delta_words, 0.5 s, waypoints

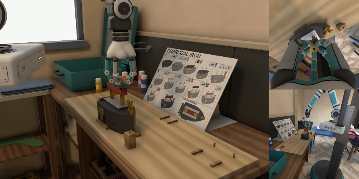R -47 234 867, 1 100 0, -82 0 -57, 22, tips 0 -19 146, 17 -6 146, 11 15 146, -11 16 146, -18 -5 147. Base. Camera 428, 0 29 96, 100 1 0

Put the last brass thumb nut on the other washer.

R down 1 ccw 4 open 2t500499500i501500500m501500500r500501500l499500500
